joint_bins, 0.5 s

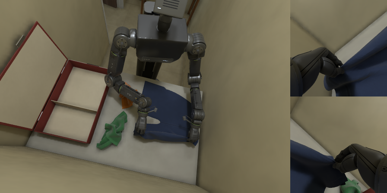R joints 20 17 -46 110 -24 -74 56, 544 -71 131, 41 -5 -91, 90 -10 41, 0, tips 15 33 104, 19 46 105, 7 43 106, -10 39 102, -23 40 92. L joints 9 19 -5 97 18 -49 3, 586 260 76, 30 -3 -95, -95 7 -30, 1, tips 12 -29 105, 18 -42 105, 2 -42 107, -11 -39 102, -23 -40 92. Torso joints 775. Base. Camera 662 -148 1097, -35 9 -93, -1 99 10

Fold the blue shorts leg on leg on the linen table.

130 127 129 124 130 130 128 0 128 128 128 128 128 128 128 128 128 128 128 128 128 128 128 131 127 127 123 128 129 127 0 128 128 128 128 128 128 128 128 128 128 128 128 128 128 128 128 29 150 128
